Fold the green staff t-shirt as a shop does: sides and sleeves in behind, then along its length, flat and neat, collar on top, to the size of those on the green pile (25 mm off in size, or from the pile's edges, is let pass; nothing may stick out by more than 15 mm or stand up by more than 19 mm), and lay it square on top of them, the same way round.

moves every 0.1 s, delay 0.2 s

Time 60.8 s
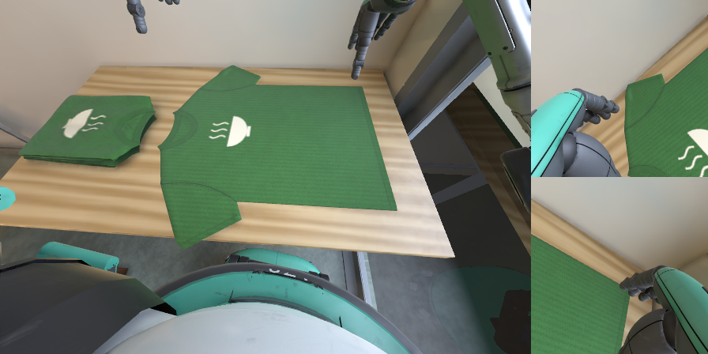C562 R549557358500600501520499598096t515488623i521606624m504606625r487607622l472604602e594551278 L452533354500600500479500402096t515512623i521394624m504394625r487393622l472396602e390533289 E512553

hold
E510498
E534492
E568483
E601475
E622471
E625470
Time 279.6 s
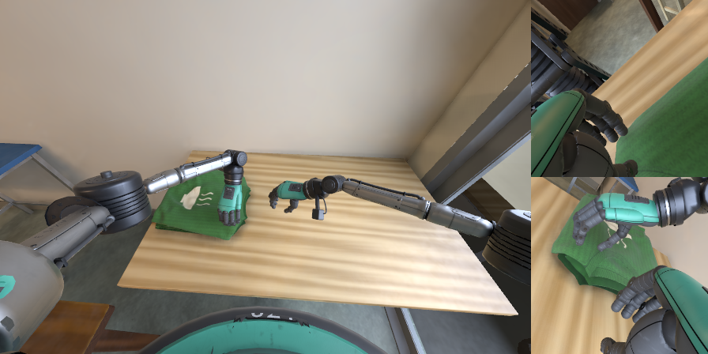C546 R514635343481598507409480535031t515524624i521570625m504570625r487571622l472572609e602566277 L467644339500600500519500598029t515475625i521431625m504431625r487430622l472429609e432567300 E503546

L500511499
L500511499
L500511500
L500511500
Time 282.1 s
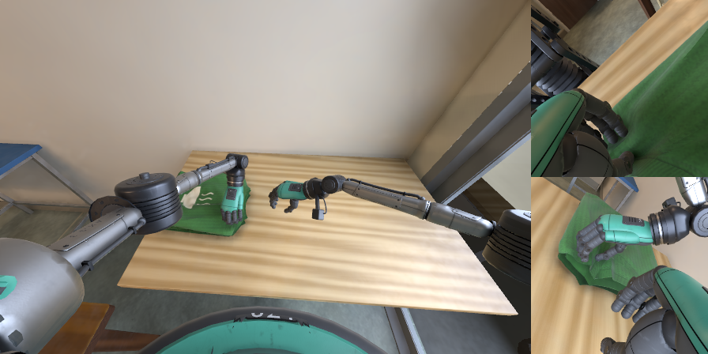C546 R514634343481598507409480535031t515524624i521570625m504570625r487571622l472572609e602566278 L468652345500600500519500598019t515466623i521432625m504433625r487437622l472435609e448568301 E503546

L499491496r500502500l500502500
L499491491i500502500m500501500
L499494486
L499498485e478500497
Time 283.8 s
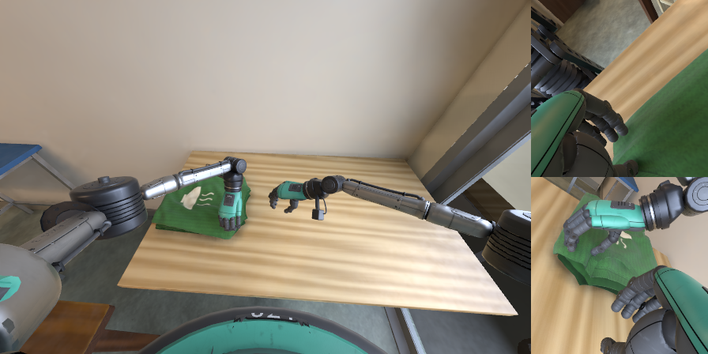C546 R514635343481598507409480535031t515524624i521570625m504570625r487571622l472572609e602566277 L468649337501600506519494598030t515476624i521431625m504431626r487431622l472429609e428569298 E503546

L500507497502500500500
L500508498
L500508498
L501505499t499499500
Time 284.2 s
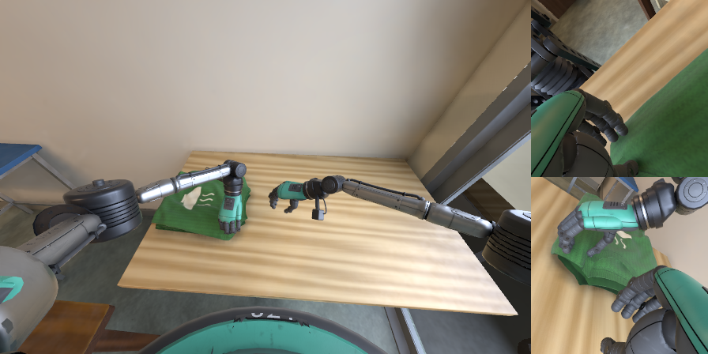C546 R514635343481598507409480535031t515524624i521570625m504570625r487571622l472572609e602566277 L468652336501600509519491598030t516476624i521431625m504431626r487431622l472429609e427570297 E503546

hold
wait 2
Lt498498500
hold
L500503499501500499500t498497500
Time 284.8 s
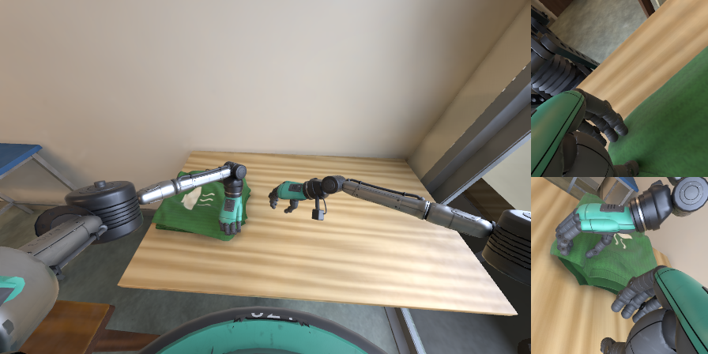C546 R514635343481598507409480535031t515524624i521570625m504570625r487571622l472572609e602566278 L468653336501600509519491598030t516476624i521431625m504431626r487431622l472429609e427570297 E503546

L500503499503500499500
L500504499505500499500
L500505499506501499500i499500501
L500505499507501498500
L500506500508500498500
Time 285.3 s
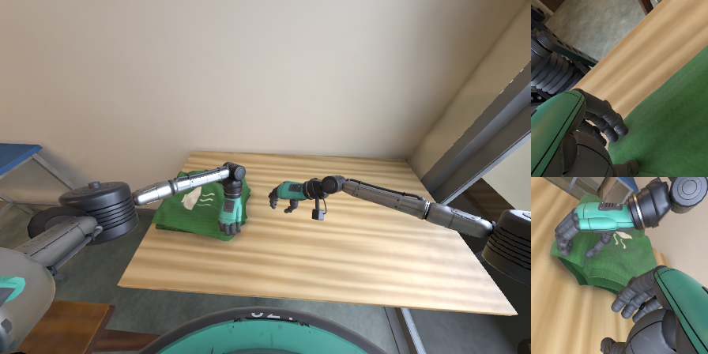C546 R514635343481598507409479535031t515524624i521570625m504570625r487571622l472572609e602566278 L468653336502599514519486597030t515475625i521431625m504431626r487431622l472429609e423570296 E503546

L500506500508500498500
R500500501 L500506501507500498500
L500506502505500498500i501502500
L500505503503500499500i501503500
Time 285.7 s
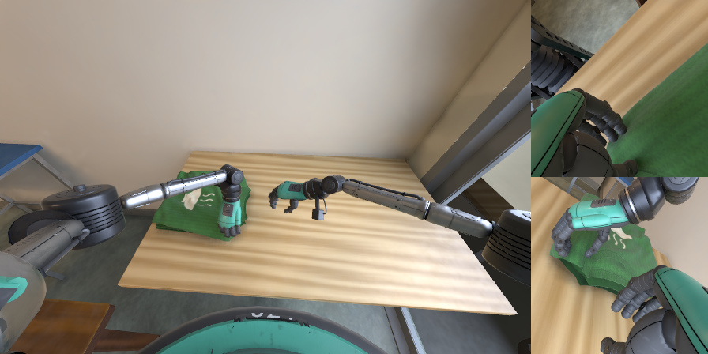C546 R514635343481598507409479535031t515524624i521570625m504570625r487571622l472572609e602566278 L468653335504597524519476595030t514475625i520430626m504430626r487431622l472429609e418570294 E503546

Lm499501500
Lt499499499i501504499m499501499
hold
hold
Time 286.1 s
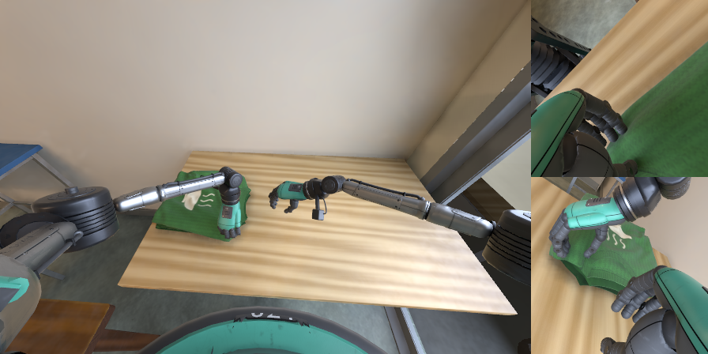C546 R514635343481598507409479535031t515524624i521570625m504570625r487571622l472572609e602566278 L468653335505596526518473595030t514475624i521429625m504431625r487431622l472429609e417570294 E503546

Lt500499500i500505500
hold
Lm501501500
Li500506500m501500500
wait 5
Lt500498500
hold
Li500506499
Lt500494500i500503500m500504501r500506500l500505500
Li500502500
Lt500494500i500501500m500505500r500506500l500505500
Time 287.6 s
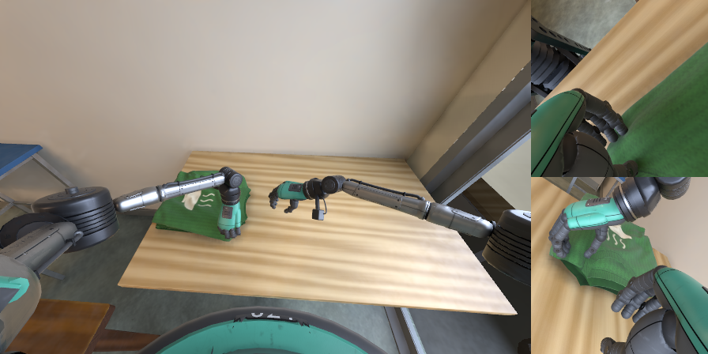C546 R514635343481598507409479535031t515524624i521570625m504570625r487571622l472572609e602566278 L468653335505596526518473595029t515475625i521431626m504432625r487432622l472430609e417570294 E503546

Lt500493499m500507499r500506500l500505500
Lt500497499r500506500l500505500
Lt501483495i500509498m500506498r500501500l500502500
Lt503468488i500517495m500510496
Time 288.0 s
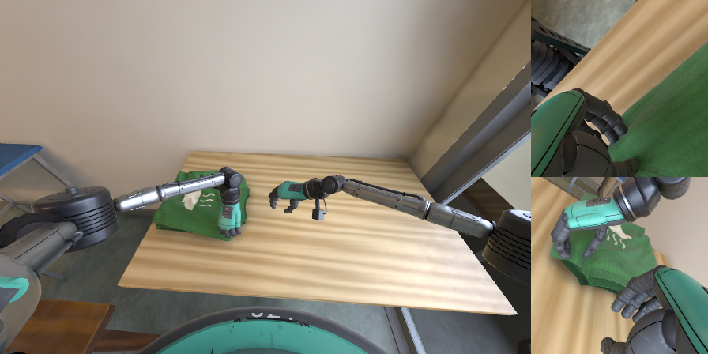C546 R514635343481598507409479535031t515524624i521570625m504570625r487571622l472572609e602566278 L468653335506596526518473595026t515473625i521431626m504433626r487440622l472437609e417570294 E503546

Lt505457479i499524492m500513494
Lt505465481
Lt504474485m501512495r500501500l500501500
Lt504478487i500520492r500502500l500502500
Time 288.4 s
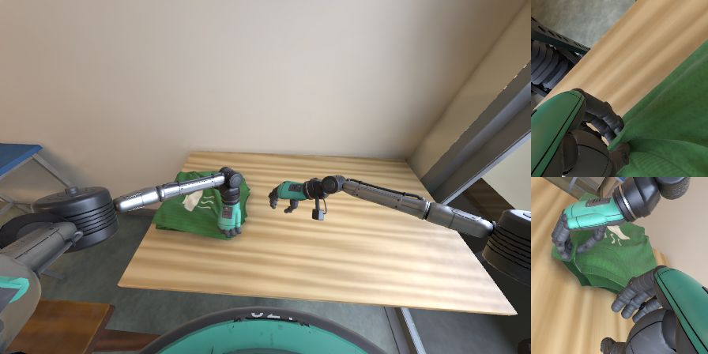C546 R514635343481598507409479535031t515524624i521570625m504570625r487571622l472572609e602566278 L468653335506596527518473594001t516452618i520436624m504437625r487439622l472437609e417570294 E503546

Lt504477487i500521492m501512495r500503500l500503500
Lm500513495
Li500522492
Lt504477486r500502499
Lt504476486m501514495l500501500
Lr500502499
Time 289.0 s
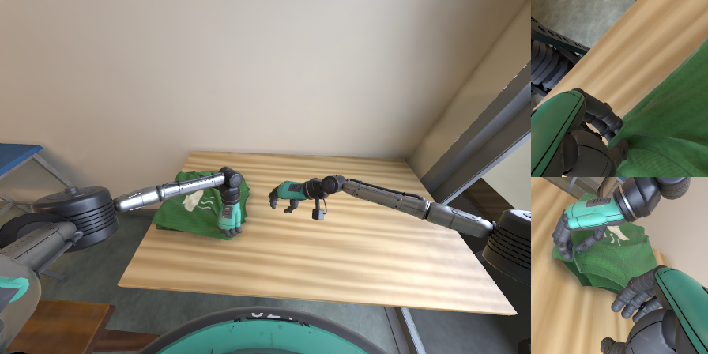C546 R514635343481598507409479535031t515524624i521570625m504570625r487571622l472572609e602566278 L468653335506596527518473594000t516452619i521436625m504437625r487441622l472440609e417570294 E503546

Li498523491l500501500
Lt503475485m500514494r500502500l501501500
hold
Lr501502500l500501500
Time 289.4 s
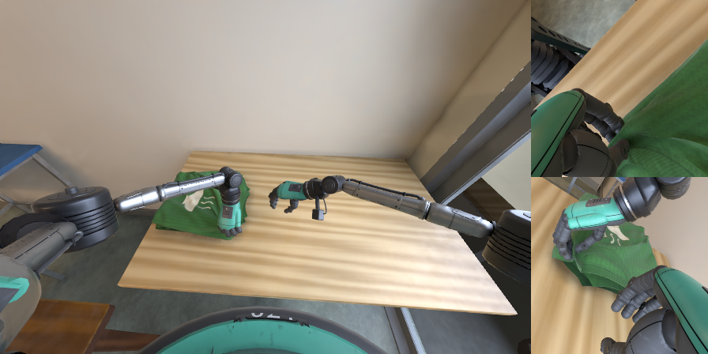C546 R514635343481598507409479535031t515524624i521570625m504570625r487571622l472572609e602566278 L468653335506596527518473595000t516452619i520437625m504438626r487442622l472441609e417570294 E503546

Li501523491
hold
hold
Lm501514494r500502499l500501500
hold
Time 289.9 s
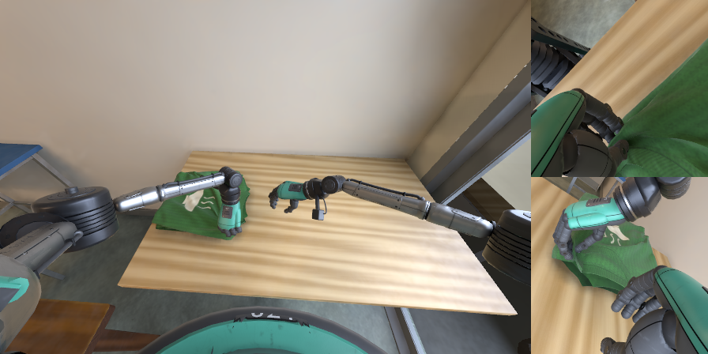C546 R514635343481598507409479535031t515524624i521570625m504570625r487571622l472572609e602566278 L468653335506596527518473594000t516452619i521437625m503438626r488443622l472442609e417570294 E503546

Li498524491
hold
Lt504474485m502515494r500502500
Lt505474484i502524490
Lt506473484
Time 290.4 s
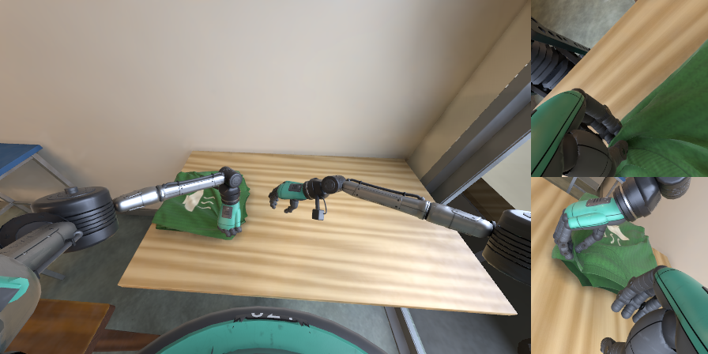C546 R514635343481598507409479535031t515524624i521570625m504570625r487571622l472572609e602566278 L468653335505596527518473594000t515452619i517437625m503439626r487443622l472443609e417570294 E503546

Ll500501500
Lr500502499
Lm500516493
hold
Li500525490
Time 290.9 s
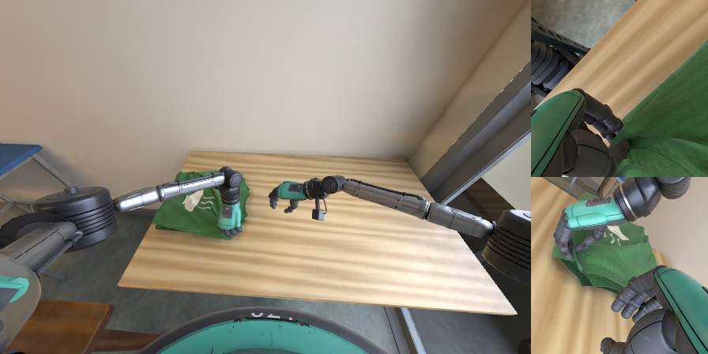C546 R514635343481598507409479535031t515524624i521570625m504570625r487571622l472572609e602566278 L468653335506596527518473594000t516452620i519437626m504439626r487444622l472444609e417570294 E503546

hold
hold
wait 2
L500501500498500501500t505472483
L500498498495500501500
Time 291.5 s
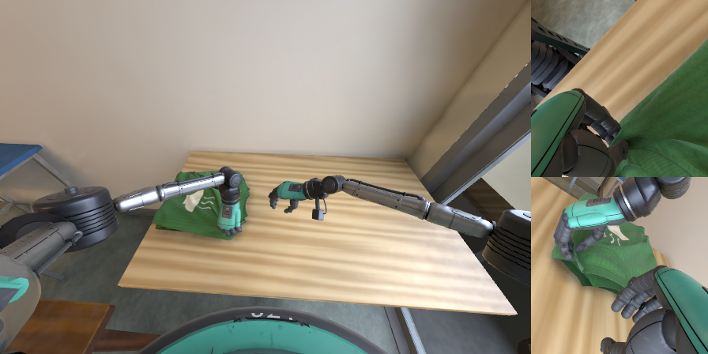C546 R514635343481598507409479535031t515524624i521570625m504570625r487571622l472572609e602566278 L468653335506596527518473594000t515452620i516438625m503439626r487444622l472444609e417570294 E503546

L500497498493500501500r500502500
L500497498492500501500l500501500
L500497498493500501500
L501497499495500501500
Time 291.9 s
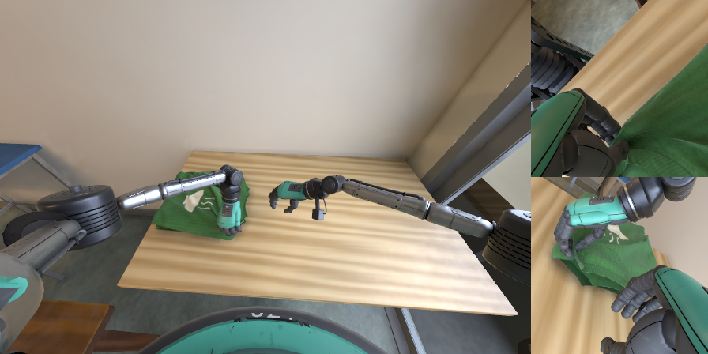C546 R514635343481598507409480535031t515524624i521570625m504570625r487571622l472572609e602566277 L468652334504598519519481596000t515452620i516438625m503441626r487446622l472444609e420570294 E503546

L500498500497499501500
Li504525490
hold
hold
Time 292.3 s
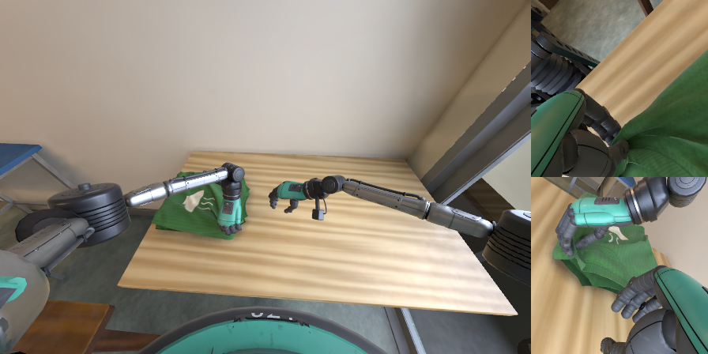C546 R514635343481598507409480535031t515524624i521570625m504570625r487571622l472572609e602566277 L468651334503599514519486597000t515452620i516437626m503441626r487446622l472445609e422570295 E503546

L500500499
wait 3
L499497500
L498494500499500500500
L498491501
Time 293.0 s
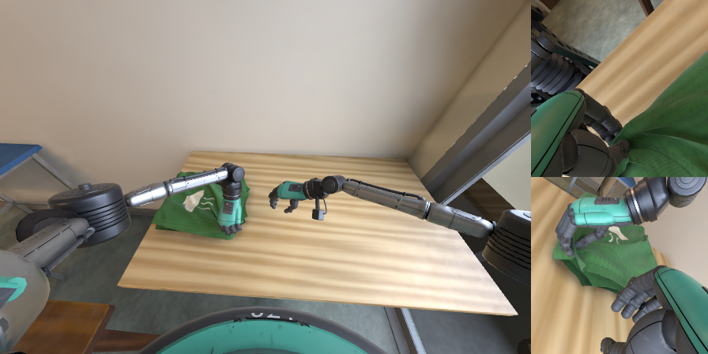C546 R514635343481598507409480535031t515524624i521570625m504570625r487571622l472572609e602566277 L468651333503599514519486597000t516452620i517437626m503441626r487446622l472445609e422570295 E503546

L497489501499499500500
L497487501499499501500
L496486501498499501500
L496485501498499500500e496492503
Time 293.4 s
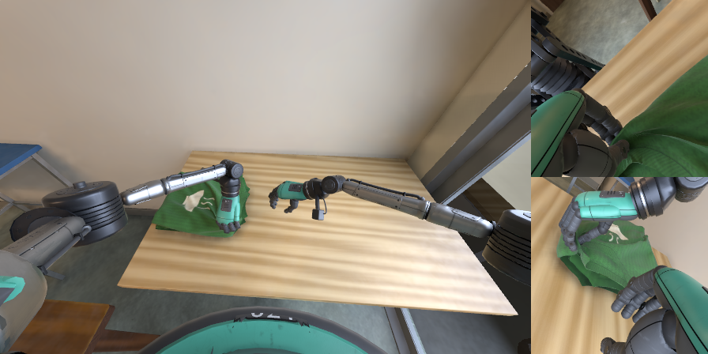C546 R514635343481598507409480535031t515524624i521570625m504570625r487571622l472572609e602566277 L466647334502599512518488598000t516452620i517437626m503441626r487446622l472445609e420568296 E503546

L496485500498499500500
L496485500498499500500
L497486501498499500500
L497487501498499501500r500501500
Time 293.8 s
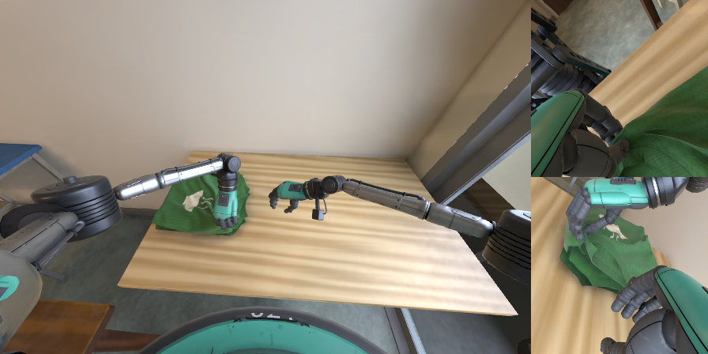C546 R514635343481598507409480535031t515524624i521570625m504570625r487571622l472572609e602566277 L465641334502600509517490598000t516452620i517437626m503441626r487446622l472445609e418566296 E503546

L497488501
L497490500499499500500
L498492500499499500500
L499495500
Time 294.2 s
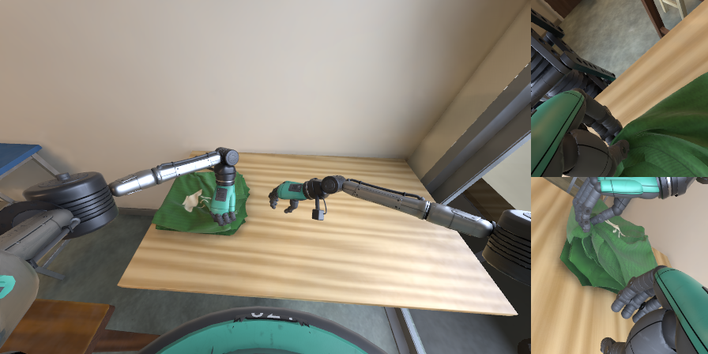C546 R514635343481598507409480535031t515524624i521570625m504570625r487571622l472572609e602566277 L463636334501600508516492598000t516452620i517437626m503441626r487447622l472445609e417564296 E503546

hold
hold
hold
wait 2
L501502501500501500500
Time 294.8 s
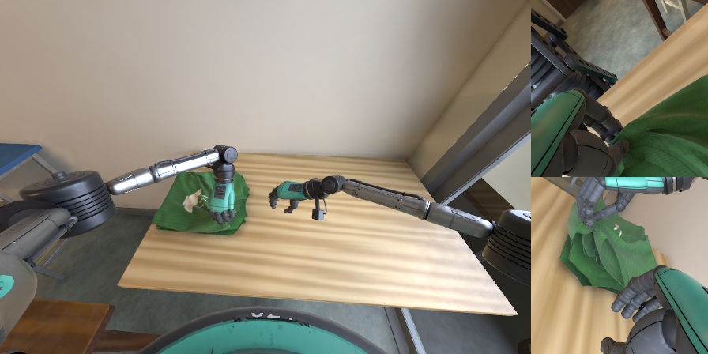C546 R514635343481598507409480535031t515524624i521570625m504570625r487571622l472572609e602566277 L463635334501600507516493599000t516452620i517437626m503441626r487447622l472445609e417564297 E503546

L501505503
L502508504499501500500
L502510504499502500500
L502511504499503500500
L502511504
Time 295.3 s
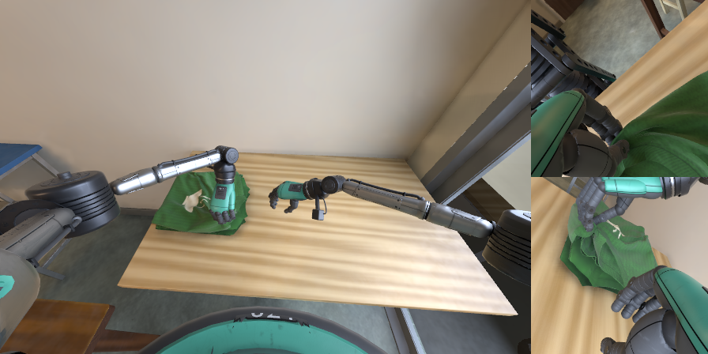C546 R514635343481598507409480535031t515524624i521570625m504570625r487571622l472572609e602566277 L464637336501600506517494598000t516452620i517437626m503441626r487447622l472445609e420565298 E503546

L502512505499502500500
L502513505499503501500
L502513504498503501500
L502512503498503500500
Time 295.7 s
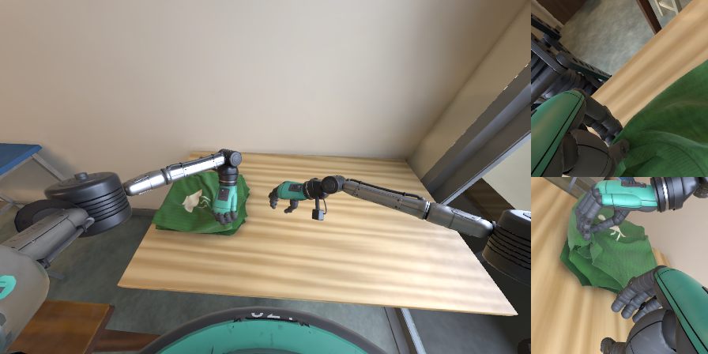C546 R514635343481598507409480535031t515524624i521570625m504570625r487571622l472572609e602566277 L465642337501600504521495598000t516452620i517437626m503441626r487447622l472445609e425566299 E503546

L501511503498502500500
L501510502499502501500
L501508502499502501500
L501507501499502500500
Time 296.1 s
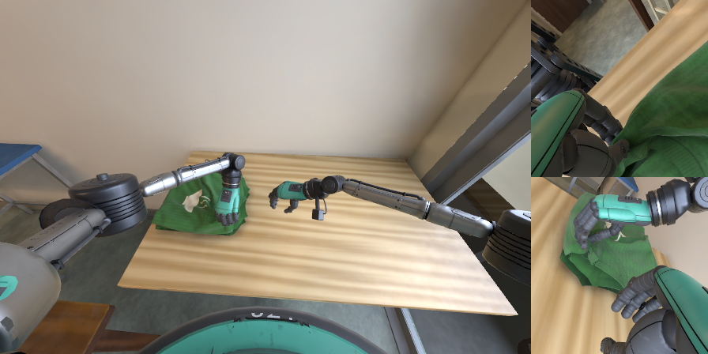C546 R514635343481598507409480535031t515524624i521570625m504570625r487571622l472572609e602566277 L465647339501600501524498597000t516452620i517437626m503441626r487447622l472445609e432568299 E503546

L500504501499501500500
hold
hold
hold
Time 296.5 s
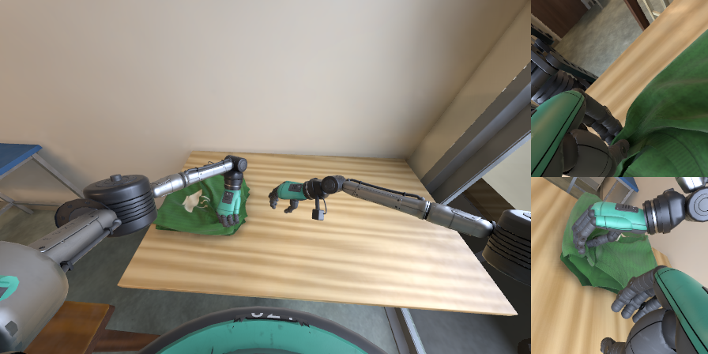C546 R514635343481598507409480535031t515524624i521570625m504570625r487571622l472572609e602566277 L465650339500600500526500597000t516452620i517437626m503441626r487447622l472445609e434569300 E503546

Lt504476486i502523491m501511495r500498500l500499500
Lt501493496i503512495m501503497r500492500l500493501
Lt499515503i504499499m501493499r500488500l500489501
Lt499523504i503494499m501490499r500486500l500486500
Lt497526504i502492500m500490500
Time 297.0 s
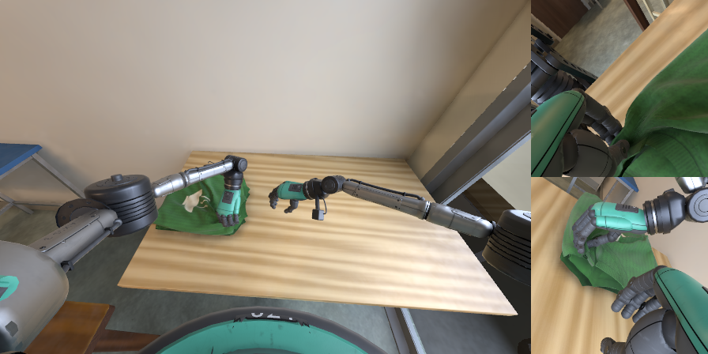C546 R514635343481598507409480535031t515524624i521570625m504570625r487571622l472572609e602566277 L465650339500600500526500597000t517454620i520438625m504440625r487440622l472439610e434569300 E503546

Lt499516503m500494501
Lt499509501i501498501m500499501
hold
Lm500501500
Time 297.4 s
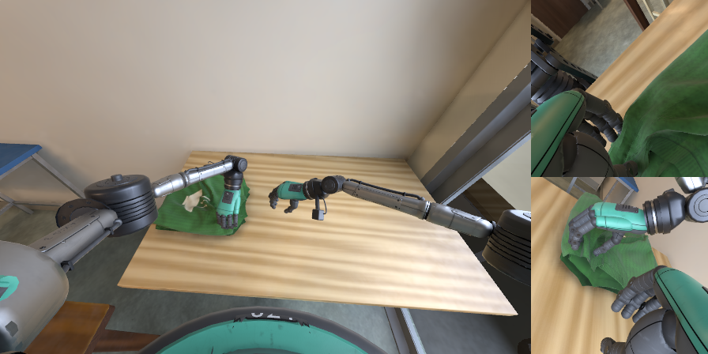C546 R514635343481598507409480535031t515524624i521570625m504570625r487571622l472572609e602566277 L465650339500600500526500597033t515478625i521430625m504430626r487431622l472429609e434569300 E503546

Lt500501500
Lt501500500
Lt501499500
Lt501498500
Lt500498500
L501499500t500498500
L502497499501501500500t500498500
L503494499
L503493499502502499500
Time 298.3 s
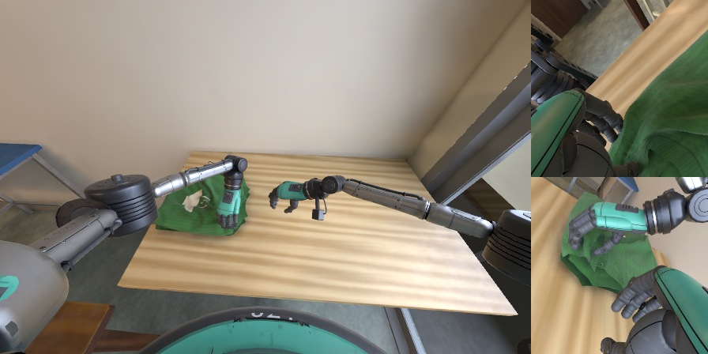C546 R514635343481598507409480535031t515524624i521570625m504570625r487571622l472572609e602566277 L466649339500600501527499596031t515476625i521431626m504431626r487431622l472429609e434568300 E503546

L504492499502502499500
L504492498502502499500
L504492499502502499500
L503493499502502500500
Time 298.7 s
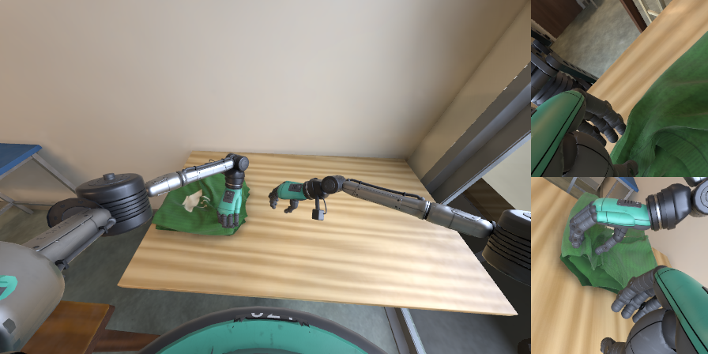C546 R514635343481598507409480535031t515524624i521570625m504570625r487571622l472572609e602566277 L468646339501600503529496596030t515476625i521431626m504431626r487431622l472429609e431568300 E503546

L503495499
hold
hold
hold
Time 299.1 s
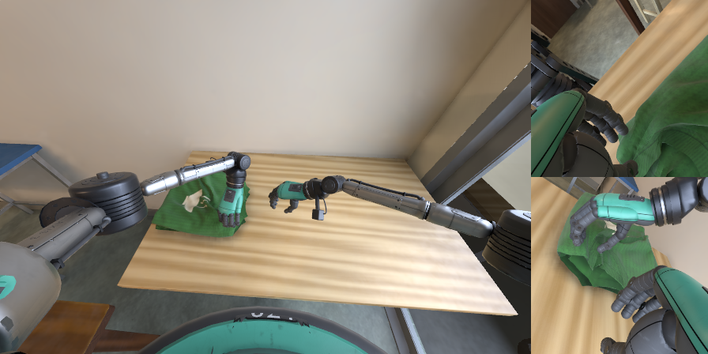C546 R514635343481598507409480535031t515524624i521570625m504570625r487571622l472572609e602566277 L469644338501600505531495595030t515476625i521431626m504431626r487431622l472429609e430567300 E503546

hold
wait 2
L502501501499500500500
L504502501498500500500
L506504502497500500500
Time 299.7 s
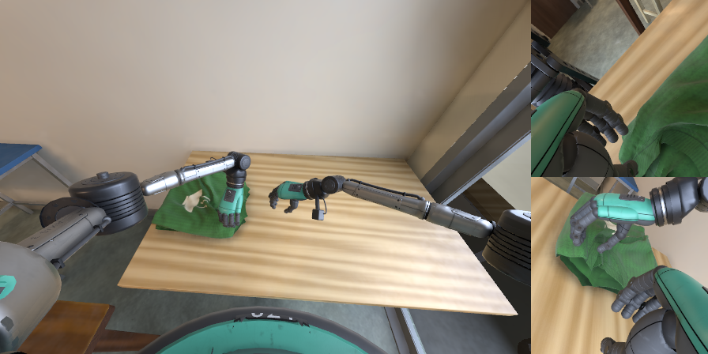C546 R514635343481598507409480535031t515524624i521570625m504570625r487571622l472572609e602566277 L469644339501600505531495595030t515476625i521431626m504431626r487431622l472429609e430567300 E503546

L507506502497500501500
L507507501
L506508501499500501500
L504509501
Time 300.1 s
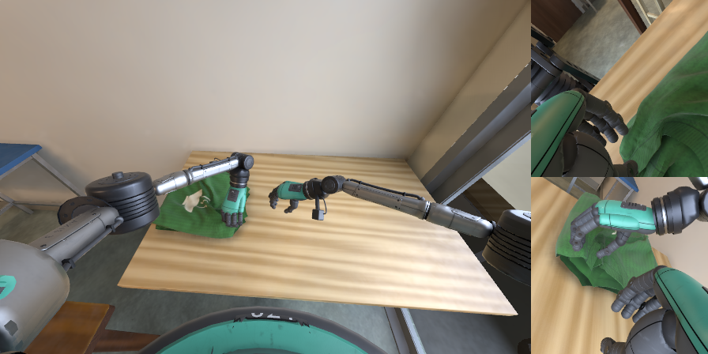C546 R514635343481598507409480535031t515524624i521570625m504570625r487571622l472572609e602566277 L471647339501600501531499595030t515476625i521431626m504431626r487431622l472429609e437568300 E503546

L503510500
L501510500
L501510500
L501509500
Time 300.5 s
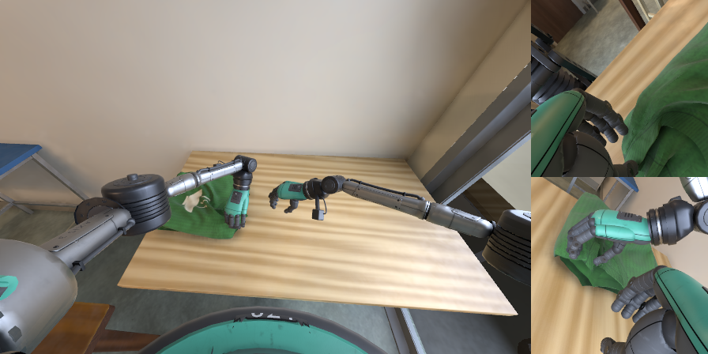C546 R514635343481598507409480535031t515524624i521570625m504570625r487571622l472572609e602566277 L473651339500600500531500595030t515476625i521431626m504431626r487431622l472429609e442569300 E503546

L501508500
hold
L500504500i499501500
hold
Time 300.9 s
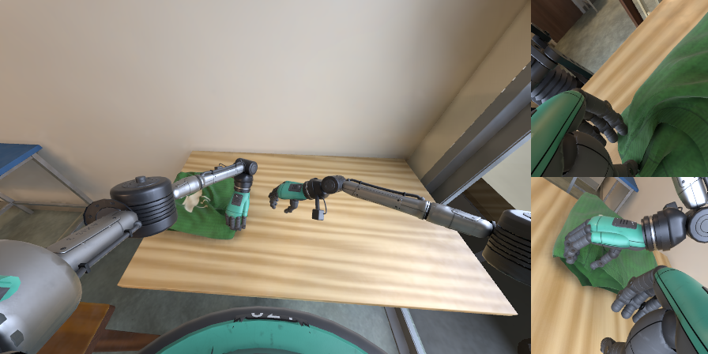C546 R514635343481598507409479535031t515524624i521570625m504570625r487571622l472572609e602566278 L473653340500600500531500595029t515475624i522430626m504431626r487431622l472429609e444570300 E503546

hold
L500503500t500497500i500504500m500503500r500503500l501503500
Lt500495500i500506500m500506500r500505500l501505500
Li500507500r500505500l500505500
L500503500t500494500i500502500m500506500r500505500l500505500
Lt500494500i500502499m500506500r500505500l500505500
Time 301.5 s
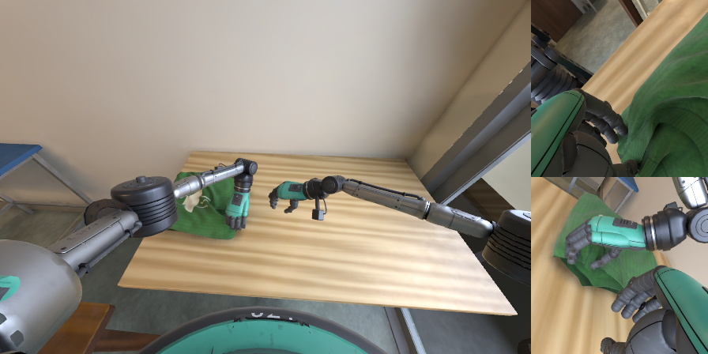C546 R514635343481598507409479535031t515524624i521570625m504570625r487571622l472572609e602566278 L473653340500600500531500595026t515474625i521431626m504435626r487434622l473433609e444570300 E503546

Lm500506500r500505500l500505500
Lt500494499m500506499r500506500l500505500
Lt500493499m500506499r500506500l500505500
Lm500506500r500506500l500505500
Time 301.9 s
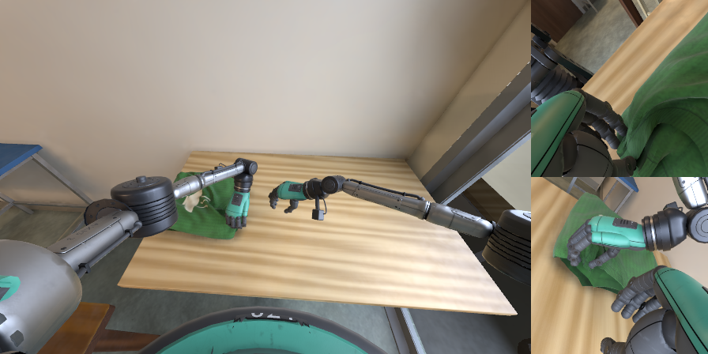C546 R514635343481598507409479535031t515524624i521570625m504570625r487571622l472572609e602566278 L473653340500600500531500595018t515470625i521432626m504442626r487440622l472439609e444570300 E503546

Lt500499500m500505500r500506500l500505500
Lm500505500r500506500l500505500
Lm500506500r501506500l500505500
L500502500t501488497i500506499m500503499r501498500l500499500
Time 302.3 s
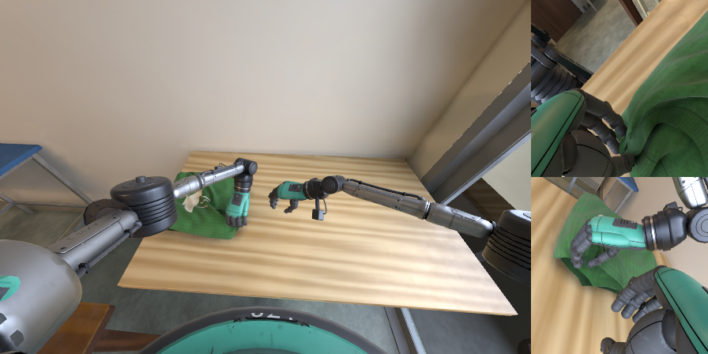C546 R514635343481598507409479535031t515524624i521570625m504570625r487571622l472572609e602566278 L473653340500600501531499595012t514467625i521432626m504448626r487448622l472445609e444570300 E503546

L499498499t503472489i499515496m501506496
L499494499t506459479i499523492m501509493r500497500l500498500
L498489499t505464479i499520492m501511494
L497485499t505471482l500501500e486492504
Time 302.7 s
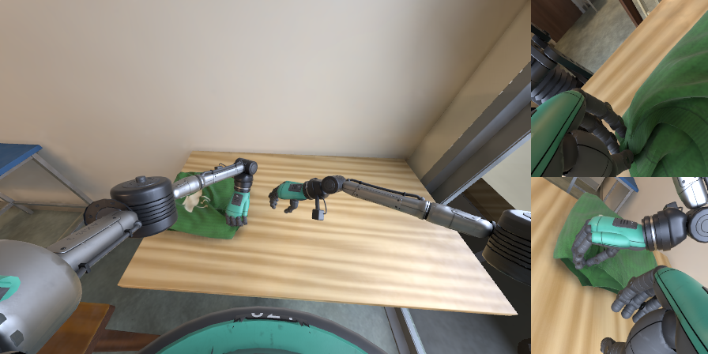C546 R514635343481598507409479535031t515524624i521570625m504570625r487571622l472572609e602566277 L473652339500600500531500595000t516454621i521439624m504453624r488448622l472445609e442570300 E503546

L496483498i499520492r500501500l501502500
L495482498499499500500t504472482i499521492r500502500
L495481498499498500500t504472482m500507496
L494481498500498500500l500501500
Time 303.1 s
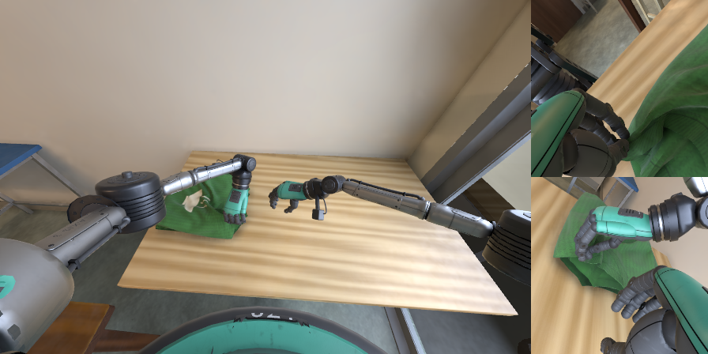C546 R514635343481598507409480535031t515524624i521570625m504570625r487571622l472572609e602566277 L471646339500600501531499595000t517451620i522438625m505457622r488448622l472447609e436567301 E503546

L493482498500497500500i496523491
L492482498500496500500t503480487m500504498r500501500l500501500
L492483498500495500500
L491484498500495500500
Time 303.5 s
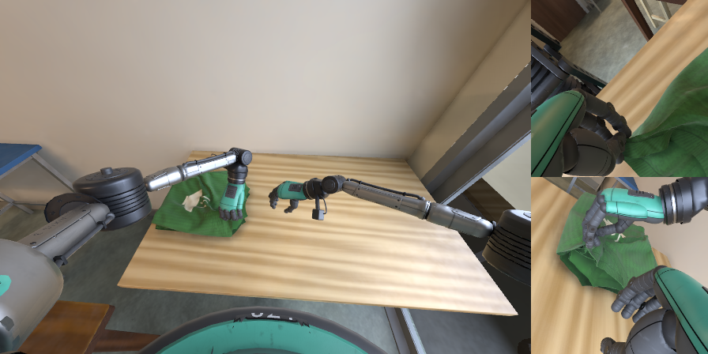C546 R514635343481598507409480535031t515524624i521570625m504570625r487571622l472572609e602566277 L469639338500600500527500596000t517443617i523436626m505461620r488450622l473448609e429564301 E503546

L492486498499495500500i499524490e486491499
L492487499500495500500l500501500e487490500
L493489499500495500500e489491500
L494491499500496500500e491493500
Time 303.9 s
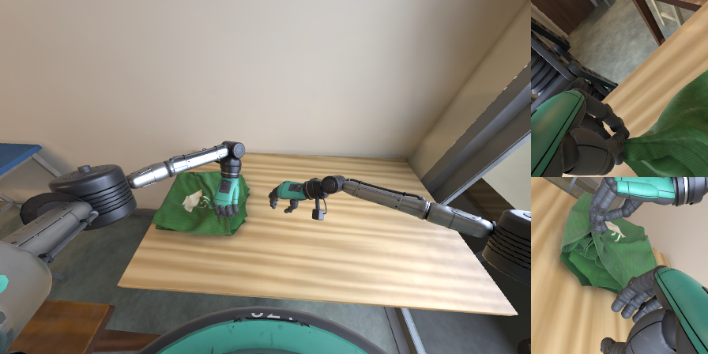C546 R514635343481598507409480535031t515524624i521570625m504570625r487571622l472572609e602566277 L466633337500600500520500598000t516443617i522436626m505461620r488451622l473448609e423561300 E503546

Le495496500
hold
hold
hold
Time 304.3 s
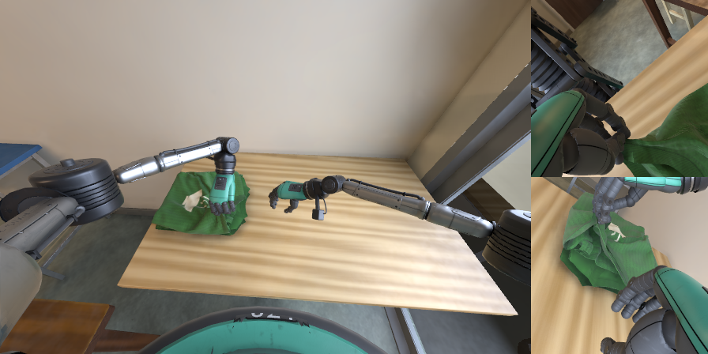C546 R514635343481598507409480535031t515524624i521570625m504570625r487571622l472572609e602566277 L464630337500600500516500599000t516442617i522436626m505461621r488451622l473449609e421559300 E503546

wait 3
L504501501501500500500
L508503502502500499500
L511505503504500499500
L513506503505500499500
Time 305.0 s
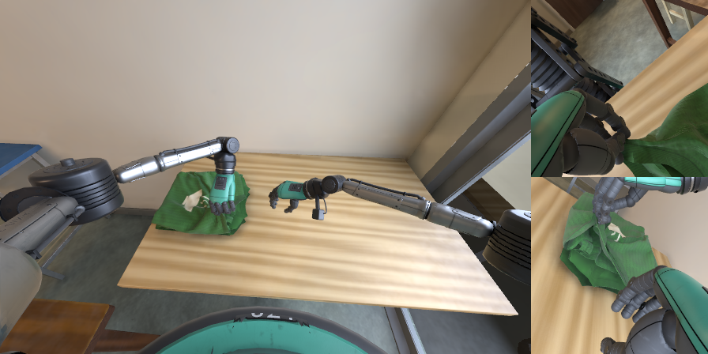C546 R514634343481598507409480535031t515524624i521570625m504570625r487571622l472572609e602566277 L465630337500600501516499599000t516442617i522436626m505461621r488451622l473449609e422560300 E503546

L514507504506500499500
L514509506506500499500
L514510507507500499500
L514510507507500499500
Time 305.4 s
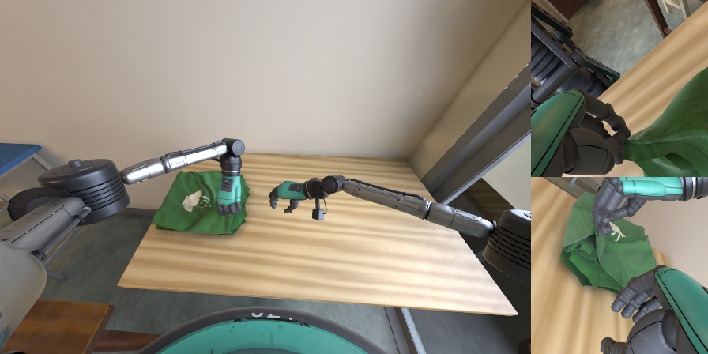C546 R514634343481598507409480535031t515524624i521570625m504570625r487571622l472572609e602566277 L470633339502600508516492598000t516442617i522436626m505461621r488451622l473449609e424561301 E503546

L513511509508500499500
L512512510508499499500
L511512511508498499500
L509512512508498499500
